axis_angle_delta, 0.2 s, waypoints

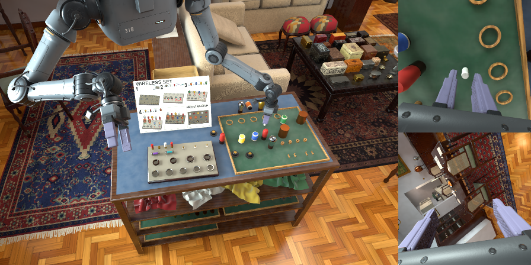R 525 -291 1356, 85 -22 -47, -37 38 -85, 94. L 354 543 888, 0 0 -100, -64 77 0, 28. Base. Camera 1114 -352 2030, -57 34 -75, 50 86 0

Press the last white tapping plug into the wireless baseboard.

left position: -0.2 0.0 -1.2
base: 0.0 0.0 0.0
